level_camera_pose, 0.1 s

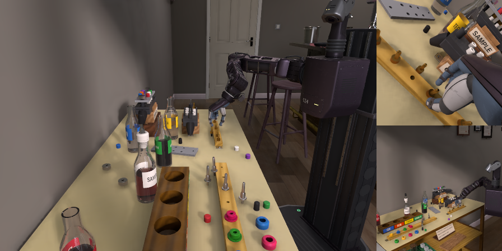R 120 403 1092, 0 100 0, -100 0 -10, 15, tips 13 20 104, 12 59 106, 6 36 62, -8 34 56, -18 33 50. Base. Camera 1245, 0 35 94, 100 1 0
R530601523500600500400500490015t500500500i500500500m500500500r500500500l500500500 B500500500

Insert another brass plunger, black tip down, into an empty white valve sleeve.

R530603523500600500400500490015r500500499
